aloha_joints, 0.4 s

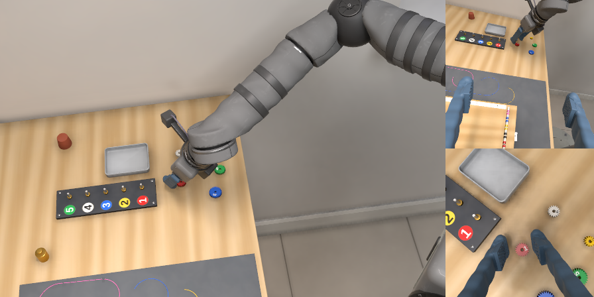R joints 87 11 -112 83 -141 75 67, 638 -1 38, 45 -2 -89, -4 -100 1, 32. L joints -14 44 45 137 -113 105 -56, 367 318 261, 50 -66 -56, -77 -63 5, 124. Camera 115 507 1193, 34 -44 -83, -83 -56 -4
[-0.252, 0.769, 0.781, 2.396, -1.969, 1.831, -0.971, 1.00, 1.522, 0.184, -1.951, 1.446, -2.453, 1.311, 1.161, 0.26]

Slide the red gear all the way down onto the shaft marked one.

[-0.252, 0.770, 0.781, 2.397, -1.970, 1.831, -0.970, 1.00, 1.517, 0.264, -1.925, 1.450, -2.279, 1.122, 0.763, 0.26]
